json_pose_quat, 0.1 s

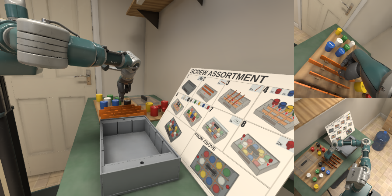R 470 -177 973, -2 5 -100, 8 100 5, 4, tips 15 33 125, 16 60 126, 6 44 75, -10 40 67, -22 39 60. Base. Camera 284 -881 1162, 42 88 -25, 91 -42 3
{"arm": {"position": [0.470, -0.177, 0.973], "rotation": [0.011, -0.039, -0.999, -0.024], "gripper": 0.004, "thumb": [0.015, 0.033, 0.125], "index": [0.016, 0.060, 0.126], "middle": [0.006, 0.044, 0.075], "ring": [-0.010, 0.040, 0.067], "little": [-0.022, 0.039, 0.060]}, "base": [0.000, 0.000, 0.000]}

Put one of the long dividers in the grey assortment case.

{"arm": {"position": [0.470, -0.176, 0.962], "rotation": [0.008, -0.039, -0.999, -0.025], "thumb": [0.015, 0.034, 0.124], "index": [0.016, 0.060, 0.125], "ring": [-0.010, 0.039, 0.066], "little": [-0.021, 0.039, 0.060]}}
